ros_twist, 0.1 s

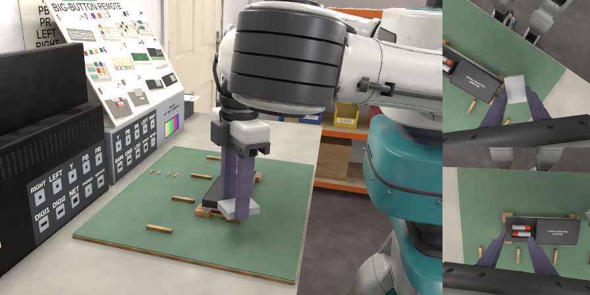R 419 -55 926, 0 0 -100, 15 99 1, 56. L 372 156 918, 0 0 -100, -63 78 0, 44. Base. Camera 257 773 1267, 21 -91 -36, -97 -24 3

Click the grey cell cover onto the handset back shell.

right_twist: {linear: {x: 0.062, y: -0.230, z: 0.068}, angular: {x: 0.01, y: -0.01, z: -1.98}}
right_gripper: {position: 0.056}
left_twist: {linear: {x: 0.042, y: -0.200, z: 0.016}, angular: {x: 0.01, y: 0.00, z: 0.95}}
left_gripper: {position: 0.035}
cmd_vel: {linear: {x: 0.000, y: 0.000}, angular: {z: 0.00}}
